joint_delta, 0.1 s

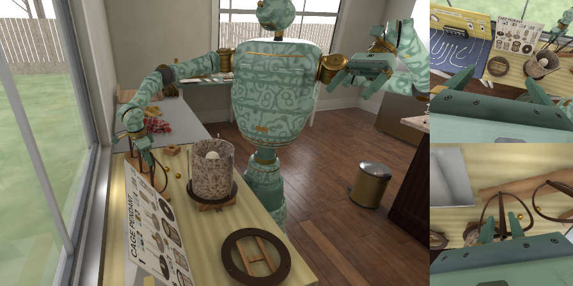R joints 83 42 -100 57 -107 95 17, 524 -361 180, -17 10 -98, -53 -85 0, 30. L joints 59 78 -20 126 -108 91 -25, 416 292 531, 59 -44 -68, -67 -73 -10, 110. Torso joints 426. Base. Camera 1175 253 698, -80 -39 -45, -44 90 2

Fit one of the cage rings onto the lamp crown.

R477497505497501476509500 L500501500500500499500500 B500500500
